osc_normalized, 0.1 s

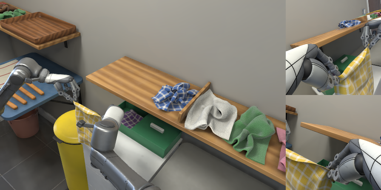R 589 -50 996, 22 49 -84, 88 28 39, 0, tips 18 45 134, 26 55 136, 4 50 135, -12 47 60. L 567 163 998, 12 -50 -86, -84 40 -36, 0, tips 18 -44 133, 26 -56 135, 7 -55 134, -11 -46 61. Base. Camera 162 -572 1637, 62 51 -60, 67 -74 7

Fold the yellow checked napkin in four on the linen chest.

[0.023, 0.004, -0.033, 0.000, -0.009, -0.011, 1.00, 0.000, 0.000, 0.000, 0.000, 0.000, 0.000, 0.000, 0.000, 0.000, 0.000, 0.000, 0.000, 0.024, 0.003, -0.032, -0.007, -0.010, 0.019, 1.00, 0.000, 0.000, 0.000, 0.000, 0.000, 0.000, 0.000, 0.000, 0.000, 0.000, 0.000, 0.000, 0.000, 0.000, 0.000]
